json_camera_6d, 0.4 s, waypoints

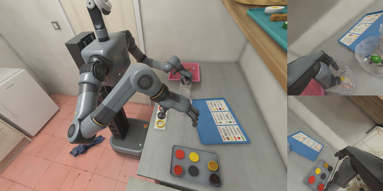R 129 78 498, 14 71 69, 98 2 -22, 96, tips 17 -13 122, 29 106 123, 6 107 125, -18 107 121. L 345 -98 1054, 13 71 69, -98 -3 21, 9, tips 16 -28 123, 25 -64 125, 6 -43 72, -13 -41 63. Base. Camera 780, -13 -71 -69
{"right": {"position": [0.129, 0.078, 0.498], "rotation": [0.172, -0.703, 0.690, 0.976, 0.025, -0.218], "gripper": 0.096, "thumb": [0.017, -0.013, 0.122], "index": [0.029, 0.106, 0.123], "middle": [0.006, 0.107, 0.125], "ring": [-0.018, 0.107, 0.121]}, "left": {"position": [0.345, -0.098, 1.054], "rotation": [-0.174, 0.699, -0.694, -0.976, -0.031, 0.213], "gripper": 0.009, "thumb": [0.016, -0.028, 0.123], "index": [0.025, -0.064, 0.125], "middle": [0.006, -0.043, 0.072], "ring": [-0.013, -0.041, 0.063]}, "base": [0.000, 0.000, 0.000]}

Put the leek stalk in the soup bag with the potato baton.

{"right": {"position": [0.129, 0.078, 0.499], "rotation": [0.172, -0.702, 0.691, 0.976, 0.025, -0.218], "gripper": 0.096, "thumb": [0.017, -0.013, 0.122], "index": [0.029, 0.106, 0.124], "middle": [0.006, 0.107, 0.125], "ring": [-0.018, 0.107, 0.121]}, "left": {"position": [0.342, -0.125, 1.035], "rotation": [-0.174, 0.699, -0.694, -0.976, -0.031, 0.213], "gripper": 0.010, "thumb": [0.016, -0.028, 0.123], "index": [0.026, -0.064, 0.125], "middle": [0.006, -0.044, 0.074], "ring": [-0.013, -0.040, 0.066]}, "base": [0.000, 0.000, 0.000]}
